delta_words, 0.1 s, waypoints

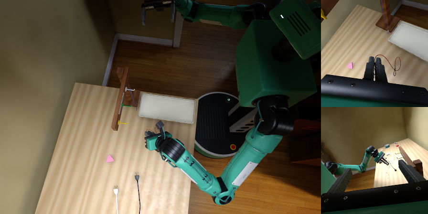R -9 698 619, -2 7 -100, -98 21 4, 110. L -53 960 197, -51 73 46, 86 39 32, 4. Camera 1222, 0 95 32, 100 0 0

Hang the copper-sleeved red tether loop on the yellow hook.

R right 0 tipaway 0 L left 8 up 42 away 17 tipnear 3 cw 9 tipleft 3 close 4
